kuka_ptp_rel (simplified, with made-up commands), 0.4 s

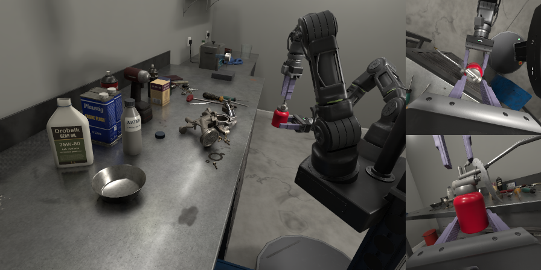R joints 34 53 15 125 86 62 -4, 462 3 906, 38 93 3, 93 -38 0, 70. L joints -22 25 14 93 -23 75 -69, 461 1 1048, 0 0 -100, -92 40 0, 40. Torso joints 545. Camera -344 930 1426, 75 -46 -47, -48 -87 8

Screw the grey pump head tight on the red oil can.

R: GRIP(60.1)
L: PTP_REL {A1 -5.58, A2 -0.59, A3 -7.33, A4 0.05, A5 3.16, A6 -0.87, A7 44.67}
